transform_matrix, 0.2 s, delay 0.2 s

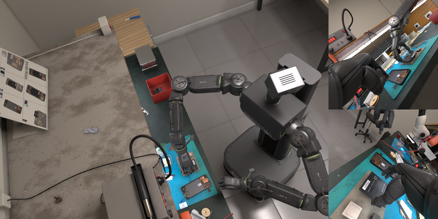R 521 -113 39, 0 0 -100, 33 94 0, 65, tips 13 1 104, 20 78 105, 5 78 105, -8 34 55, -18 33 50. L 467 80 82, 42 -45 -79, -54 57 -62, 0, tips 18 -37 68, 15 -38 104, 5 -37 63, -8 -34 56, -19 -32 50. Base. Camera 790 431 1657, -20 -48 -85, -78 61 -16
right matrix: -0.943 0.332 -0.002 0.521 0.332 0.943 0.003 -0.113 0.003 0.003 -1.000 0.039; gripper: 0.065; thumb: 0.013 0.001 0.104; index: 0.020 0.078 0.105; middle: 0.005 0.078 0.105; ring: -0.008 0.034 0.055; little: -0.018 0.033 0.050
left matrix: -0.724 -0.544 0.424 0.467 -0.690 0.569 -0.448 0.080 0.002 -0.617 -0.787 0.082; gripper: 0.000; thumb: 0.018 -0.037 0.068; index: 0.015 -0.038 0.104; middle: 0.005 -0.037 0.063; ring: -0.008 -0.034 0.056; little: -0.019 -0.032 0.050
base: 0.000 0.000 0.000

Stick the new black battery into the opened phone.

right matrix: -0.947 0.321 -0.002 0.522 0.321 0.947 0.003 -0.114 0.002 0.002 -1.000 0.029; gripper: 0.046; thumb: 0.013 0.011 0.104; index: 0.020 0.066 0.105; middle: 0.005 0.071 0.106; ring: -0.008 0.034 0.056; little: -0.018 0.033 0.051
left matrix: -0.724 -0.544 0.425 0.467 -0.690 0.569 -0.448 0.080 0.002 -0.617 -0.787 0.082
